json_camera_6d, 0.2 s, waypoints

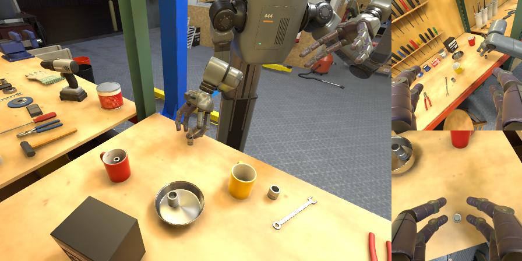R -33 3 824, -41 87 27, -64 -48 60, 42, tips 22 -31 175, 22 31 176, -22 31 176, -22 -30 176. L 428 -239 643, -74 67 -8, -31 -23 92, 151, tips 22 88 176, 22 -88 176, -22 -88 176, -22 88 176. Camera 578, 4 -80 -60
{"right": {"position": [-0.033, 0.003, 0.824], "rotation": [-0.652, -0.072, -0.754, -0.639, -0.482, 0.599], "gripper": 0.042, "thumb": [0.022, -0.031, 0.175], "index": [0.022, 0.031, 0.176], "middle": [-0.022, 0.031, 0.176], "ring": [-0.022, -0.030, 0.176]}, "left": {"position": [0.428, -0.239, 0.643], "rotation": [-0.596, -0.711, -0.375, -0.309, -0.228, 0.923], "gripper": 0.151, "thumb": [0.022, 0.088, 0.176], "index": [0.022, -0.088, 0.176], "middle": [-0.022, -0.088, 0.176], "ring": [-0.022, 0.088, 0.176]}}

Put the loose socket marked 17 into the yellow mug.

{"right": {"position": [-0.033, 0.020, 0.837], "rotation": [-0.651, -0.073, -0.755, -0.640, -0.482, 0.599], "gripper": 0.042, "thumb": [0.022, -0.031, 0.175], "index": [0.022, 0.031, 0.176], "middle": [-0.022, 0.031, 0.176], "ring": [-0.022, -0.030, 0.176]}, "left": {"position": [0.428, -0.239, 0.643], "rotation": [-0.595, -0.711, -0.374, -0.309, -0.227, 0.923], "gripper": 0.151, "thumb": [0.022, 0.088, 0.176], "index": [0.022, -0.088, 0.176], "middle": [-0.022, -0.088, 0.176], "ring": [-0.022, 0.088, 0.176]}}
